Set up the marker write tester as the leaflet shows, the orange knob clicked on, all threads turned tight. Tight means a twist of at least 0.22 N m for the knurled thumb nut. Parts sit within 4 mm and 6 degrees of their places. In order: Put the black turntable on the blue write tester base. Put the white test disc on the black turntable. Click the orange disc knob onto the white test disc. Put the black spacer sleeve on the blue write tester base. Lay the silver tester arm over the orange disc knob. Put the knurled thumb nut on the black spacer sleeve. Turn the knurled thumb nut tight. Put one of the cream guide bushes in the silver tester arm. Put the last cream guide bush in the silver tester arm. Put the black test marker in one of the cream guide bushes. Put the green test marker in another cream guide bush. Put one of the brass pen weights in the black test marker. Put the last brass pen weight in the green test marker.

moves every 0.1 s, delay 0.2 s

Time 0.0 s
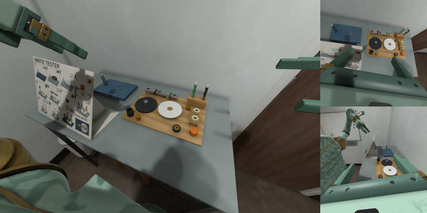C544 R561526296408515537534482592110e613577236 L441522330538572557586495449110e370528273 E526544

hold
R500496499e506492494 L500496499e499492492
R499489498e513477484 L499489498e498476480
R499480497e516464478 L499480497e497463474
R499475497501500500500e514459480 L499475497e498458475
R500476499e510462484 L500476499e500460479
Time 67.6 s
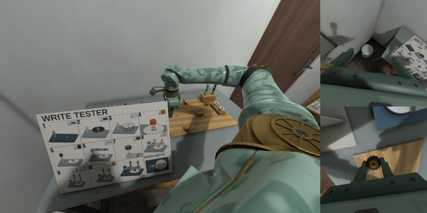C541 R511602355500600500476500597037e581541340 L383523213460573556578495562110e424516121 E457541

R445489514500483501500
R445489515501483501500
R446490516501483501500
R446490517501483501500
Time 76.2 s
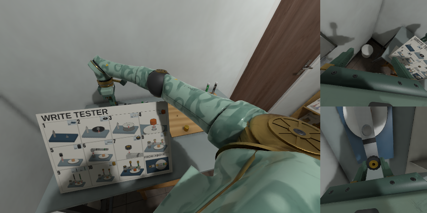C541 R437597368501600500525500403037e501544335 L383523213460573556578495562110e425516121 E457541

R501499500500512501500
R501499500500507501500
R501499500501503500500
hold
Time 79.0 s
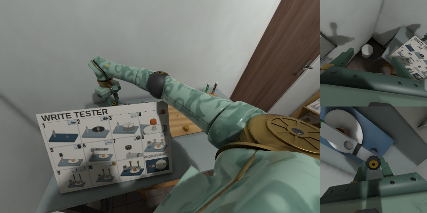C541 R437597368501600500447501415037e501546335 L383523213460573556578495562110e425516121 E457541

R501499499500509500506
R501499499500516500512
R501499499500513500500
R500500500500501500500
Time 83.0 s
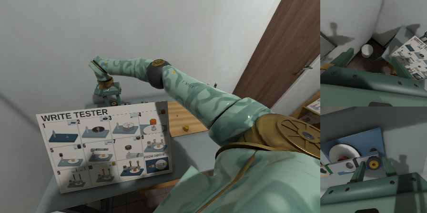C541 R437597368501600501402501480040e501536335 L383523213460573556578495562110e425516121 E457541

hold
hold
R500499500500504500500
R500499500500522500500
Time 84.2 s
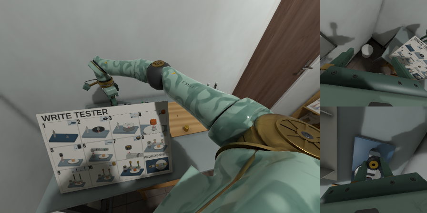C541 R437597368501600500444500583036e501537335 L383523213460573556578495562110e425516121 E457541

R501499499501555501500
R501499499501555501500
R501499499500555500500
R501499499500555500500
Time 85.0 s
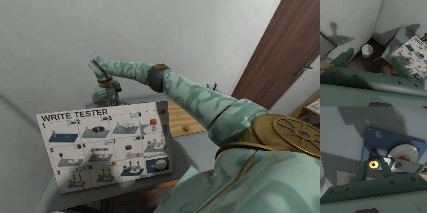C541 R437597368501600500584499555036e501540335 L383523213460573556578495562110e425516121 E457541

R501499499500555500500
R501499499500554500500
R500499499500554501500
R500499499501555501500
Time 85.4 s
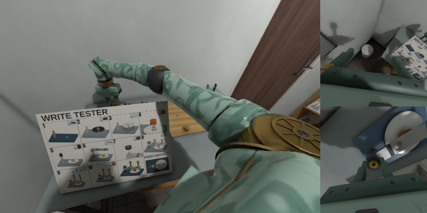C541 R437597368501600500599499488036e501541335 L383523213460573556578495562110e425516121 E457541

R500499499500553500500e500507499
R500499499500540500500
R500499499500527501500
R500499499500520501500
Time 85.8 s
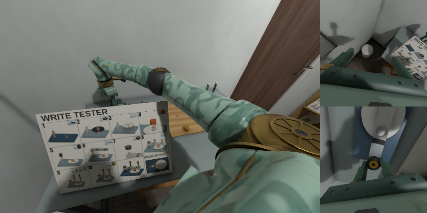C541 R437597368501600500557500418036e501542335 L383522213460573556578495562110e425516121 E457541

R500499499500518500500
R500499499500517500500
R500499499500518500500
R500499499500518501500
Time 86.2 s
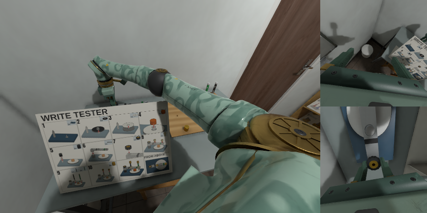C541 R437597368501600501530500405036e501543335 L383522213460573556578495562110e425516121 E457541

R500499499500518501500
R500499500500518500500
R500499500500518500500
R500499500500518500500
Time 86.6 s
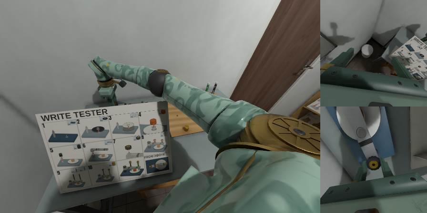C541 R437597368501600500504500400036e501544335 L383522213460573556578495562110e425516121 E457541

R500499500500518500500
R500499500500518501500
R500499500500518501500
R500499500500518500500
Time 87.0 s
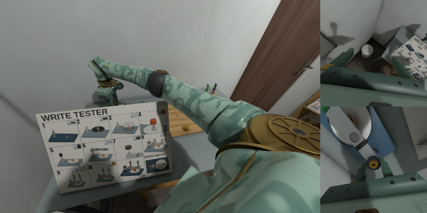C541 R437597368501600500478501402036e501544335 L383522213460573556578495562110e425516121 E457541

R500499500500518500500
R500499500500518500500
R500499500500517500513
R500499500501511500500
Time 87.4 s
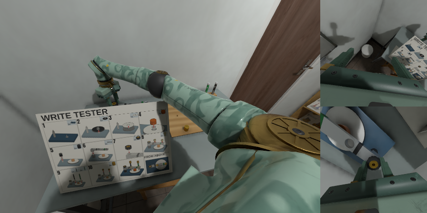C541 R437597368501600500453501411036e501545335 L383522213460573556578495562110e425516121 E457541

hold
hold
R501500500500496500500
R501500500499477500500
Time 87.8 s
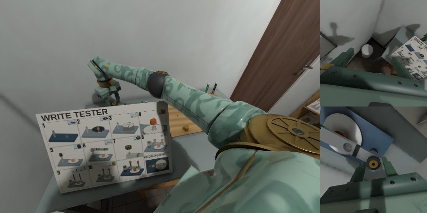C541 R437597368501600501442502418049e501545335 L383522213460573556578495562110e425516121 E457541

R500500500499457500500
R500499499500446500500
R500499499500446500500
R501500500500459500500
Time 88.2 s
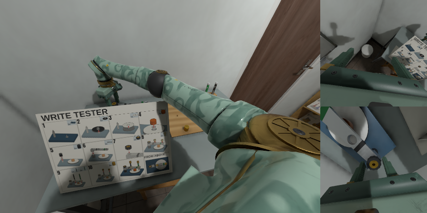C541 R437597368501600500480500402049e501544335 L383522213460573556578495562110e425516121 E457541

R500500500500473500500
R501499500500480500500
R500499499500482500500
R500499500500482500500
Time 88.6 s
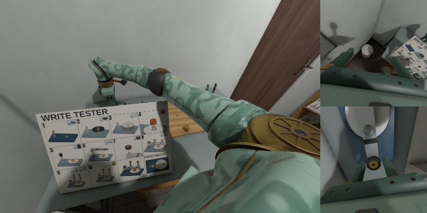C541 R437597368501600501533500406049e501543335 L383522213460573556578495562110e425516121 E457541

R500500500500479500500
R500500500500467500500
R501500500500453500500
R501499499500446499500
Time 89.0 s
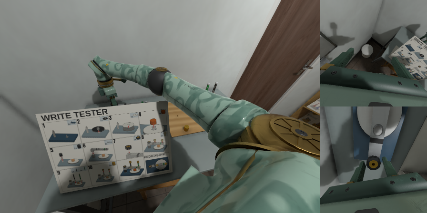C541 R437597368501600500555500417049e501542335 L383522213460573556578495562110e425516121 E457541

R501499500500447500500
R500499500500459500500
R500500500500472500500
R500499499500480500500
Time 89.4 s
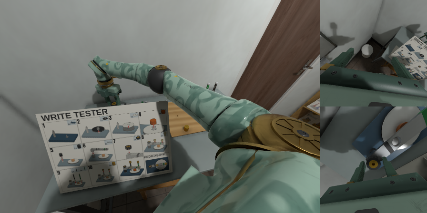C541 R437597368501600500598499481049e502541335 L383522213460573556578495562110e425516121 E457541

R500499500500482500500
R500500500500482500500
R500500500500479500500
R501499500500467500500
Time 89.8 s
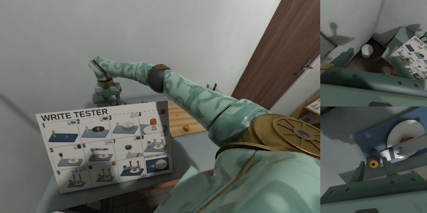C541 R437597368501600501600499508049e502540335 L383522213460573556578495562110e425516121 E457541

R501499500500453500500
R500499500500445500500
R500500500500444500500
R500500499500444499500
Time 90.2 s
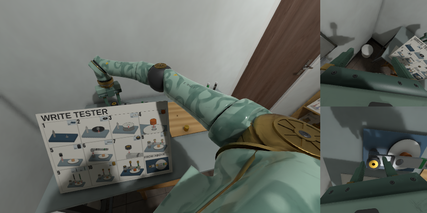C541 R437597368501600501580499561049e502539336 L383522213460573556578495562110e425516121 E457541

R501500499500444499500e499501500
R500499500500444500500
R501500500499444500500
R501499500500444500500
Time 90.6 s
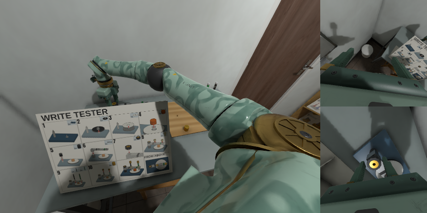C541 R437597368501600501511499599049e501538335 L383522213460573556578495562110e425516121 E457541

R500499500500444500500
R500499500500444500500
R500500499500444499500
R501500500500444499500
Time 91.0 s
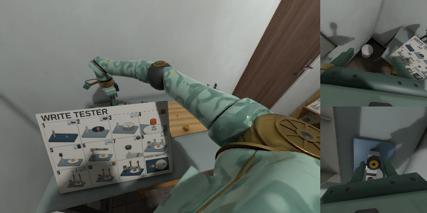C541 R437597368501600501436500577049e502537335 L383522213460573556578495562110e425516121 E457541

R500499500499444499500
R500499500499444500500
R500499500500448500500
R501500500500466500500
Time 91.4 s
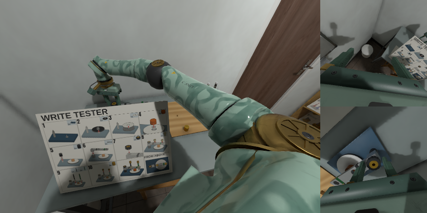C541 R437597368501600500400501506049e501536335 L383522213460573556578495562110e425516121 E457541

hold
R501500500500498500500
hold
hold
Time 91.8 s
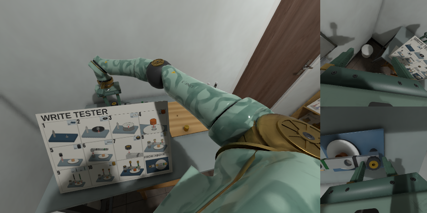C541 R437597368501600500406501466049e501536335 L383522213460573556578495562110e425516121 E457541

R500499500500500500485
hold
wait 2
R500500499500504500496
R500500499500523500500
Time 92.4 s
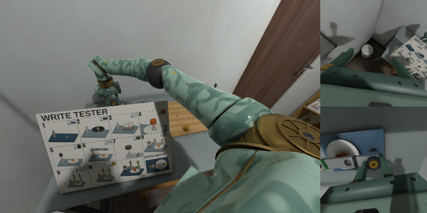C541 R437597368501600500406501466037e501536335 L383522213460573556578495562110e425516121 E457541

R500500499500543500500
R501500500500554500500
R501500500500556500500
R501500500500556500500
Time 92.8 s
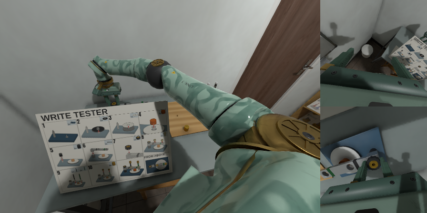C541 R437597368501600500400501497037e501536335 L383522213460573556578495562110e425516121 E457541

R500500500501556500500
R500499499501556501500e502504502
R501499499501556501500
R501499499500556501500
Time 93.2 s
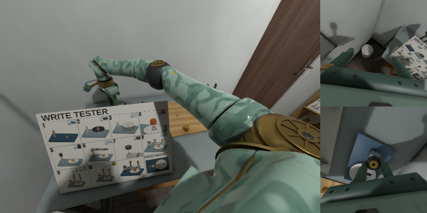C541 R437597368501600500429501570037e501537335 L383522213460573556578495562110e425516121 E457541

R501499499500556501500
R501499499500556500500
R501499499500556500500
R501499499500557500500
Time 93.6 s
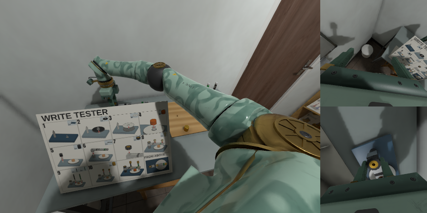C541 R437597368501600500501500600037e501538335 L383523213460573556578495562110e425516121 E457541

R501499499500556500500
R501499499500556500500
R501499499500556500500
R501499499501556500500e501507501
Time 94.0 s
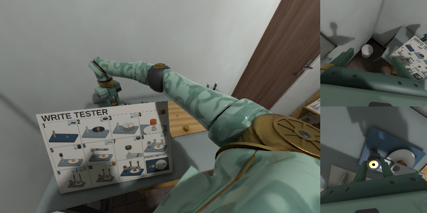C541 R437597368501600500573499568037e501539335 L383523213460573556578495562110e425516121 E457541

R501499499501556500500
R500499499500557501500
R500499499500556501500
R500499499500556501500
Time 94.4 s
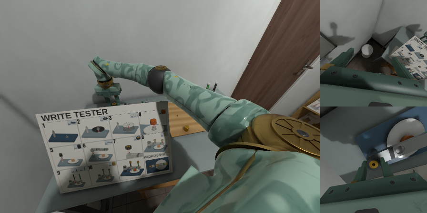C541 R437597368501600501600499494037e502541335 L383522213460573556578495562110e425516121 E457541

R500499499500556501500
R500499499500556501500
R500499499500554501500
R500499500500541500500
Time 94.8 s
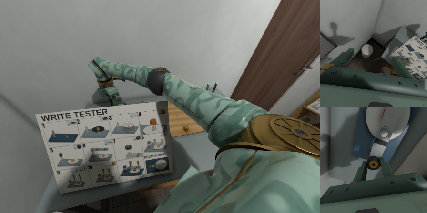C541 R437597368501600500564499423037e501543335 L383522213460573556578495562110e425516121 E457541

R500499500501527500500
R500499500501520500500
R500499500500519501500
R500499500500518501500
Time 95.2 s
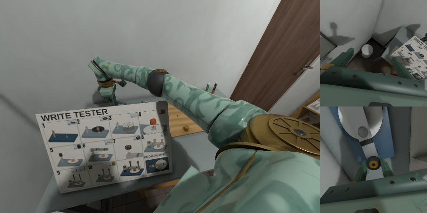C541 R437597368501600500510500400037e501544335 L383522213460572556578495562110e425516121 E457541

R500499500500518500500
R500499500500519500500
R500499500500519500500
R500499500500518500500
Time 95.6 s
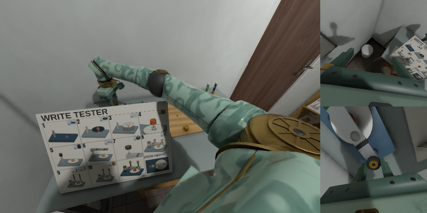C541 R437597368501600500486500401037e501544335 L383522213460573556578495562110e425516121 E457541

R500499500501518500500
R500499500501519500500
R500499500500517500512
R500499500500511500500
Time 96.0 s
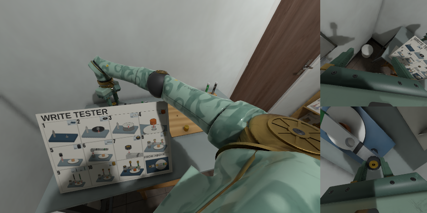C541 R437597368501600500457501410037e501545335 L383522213460573556578495562110e425516121 E457541

hold
hold
R501500499500496500500
R501500499500477500500
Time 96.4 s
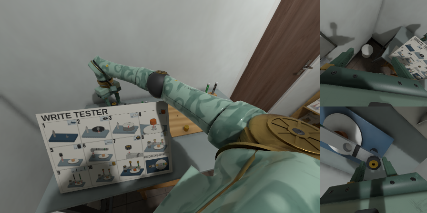C541 R437597368501600500442501418049e501545335 L383522213460573556578495562110e425516121 E457541

R501500500500457500500
R500499500500446500500
R500499500500447500500
R500500500500459500500
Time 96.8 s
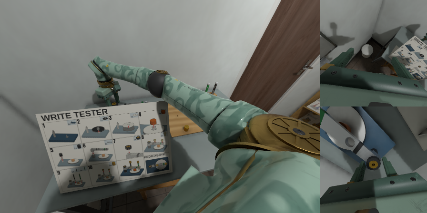C541 R437597368501600500470501405049e501544335 L383522213460573556578495562110e425516121 E457541

R501500500500473500500
R501499500500480500500
R501499500500481500500
R500499500500482500500
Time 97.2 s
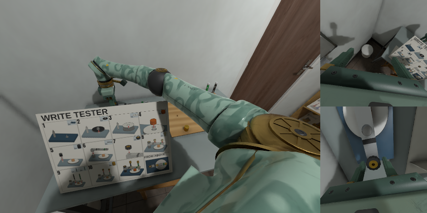C541 R437597368501600500529500404049e501543335 L383522213460573556578495562110e425516121 E457541

R500500500500479500500
R500500499500467500500
R500500499500453500500
R500499500500446500500
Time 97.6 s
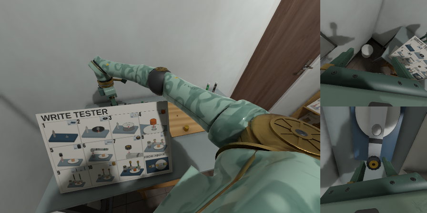C541 R437597368501600500555500417049e501542335 L383522213460573556578495562110e425516121 E457541

R500499500500444499500
R501499500500444499500
R501500500500444500500
R501500500500444500500e502501501
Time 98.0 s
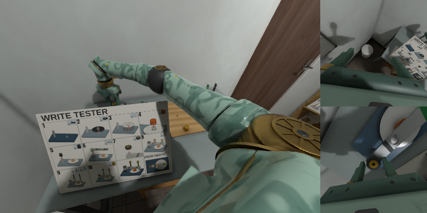C541 R437597368501600500594499465049e501541335 L383522213460573556578495562110e425516121 E457541

R500499500500444500500
R500499499500444500500
R500499500500444500500
R501500500500444500500
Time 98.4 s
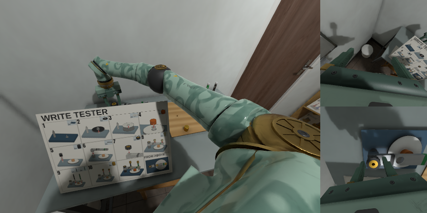C541 R437597368501600501590499544049e501540335 L383522213460573556578495562110e425516121 E457541

R500500500500444500500
R500500500500445499500
R500499500500444499500
R500499500500444500500
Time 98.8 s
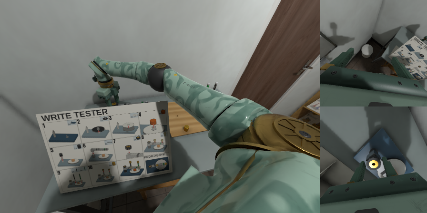C541 R437598368501600501521499598049e502539336 L383523213460573556578495562110e425516121 E457541

R501499500499444500500
R501499500499444499500
R500500500500444499500
R500500499500444500500
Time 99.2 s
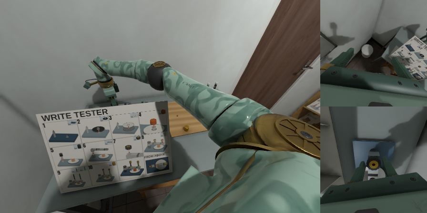C541 R437597368501600501452500588049e501538335 L383523213460573556578495562110e425516121 E457541

R501500499500444500500
R501499500499444500500
R500499500500448500500
R500499500500466500500
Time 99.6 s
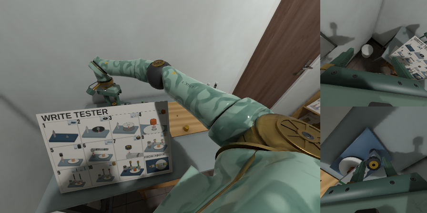C541 R437597368501600501401501516049e501536335 L383523213460573556578495562110e425516121 E457541

hold
hold
hold
R500500499500500500486
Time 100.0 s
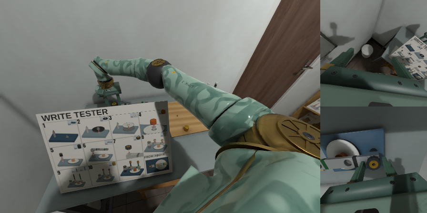C541 R437597368501600501406501466049e501536335 L383523213460573556578495562110e425516121 E457541

hold
hold
R500499500500500500496
R500499500500512500500
R500500500500534500500
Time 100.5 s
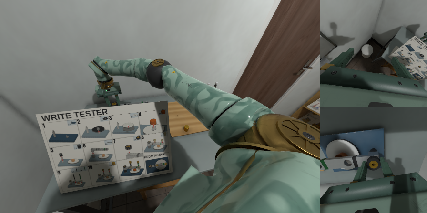C541 R437597368501600501406501467037e501536335 L383523213460573556578495562110e425516121 E457541

R500500500500550500500
R501500500500555500500
R501500500500556500500e502505501
R501499500500556500500
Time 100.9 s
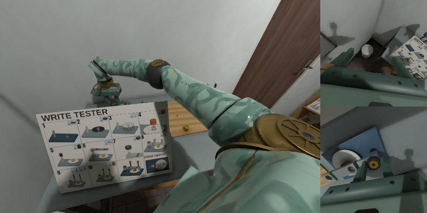C541 R437597368501600500400501507037e501536335 L383523213460572556578495562110e425516121 E457541

R501499500500556501500
R501499500501556501500
R501499500501556500500
R501499500500556500500
